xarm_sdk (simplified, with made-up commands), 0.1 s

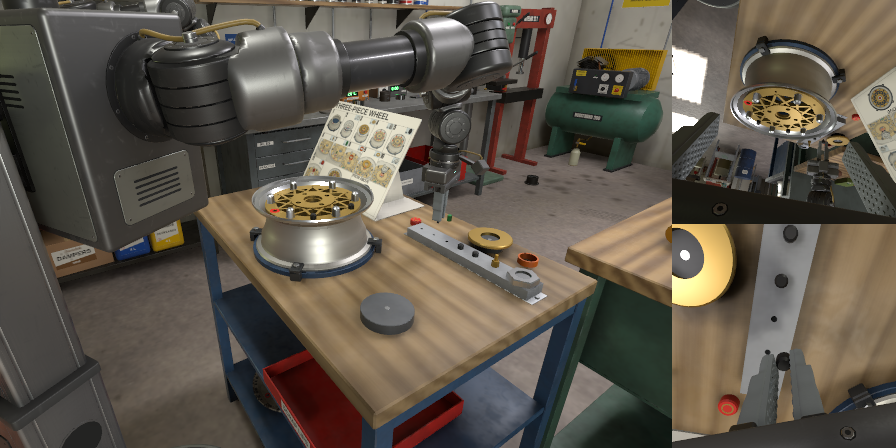R 577 -439 92, 0 0 -100, -100 8 0, 12. L 535 109 307, -21 -60 -77, 94 -33 0, 110. Base. Camera -295 -621 477, 80 42 -43, 46 -89 -1
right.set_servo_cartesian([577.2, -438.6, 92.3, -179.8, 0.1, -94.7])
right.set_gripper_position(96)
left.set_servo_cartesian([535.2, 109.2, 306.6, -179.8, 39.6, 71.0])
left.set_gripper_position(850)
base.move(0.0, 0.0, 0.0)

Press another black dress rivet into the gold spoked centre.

right.set_servo_cartesian([571.8, -394.7, 126.3, -180.0, -0.1, -86.2])
right.set_gripper_position(4)
left.set_servo_cartesian([535.4, 109.7, 306.5, -179.9, 39.6, 71.0])
base.move(0.1, 0.0, 0.0)
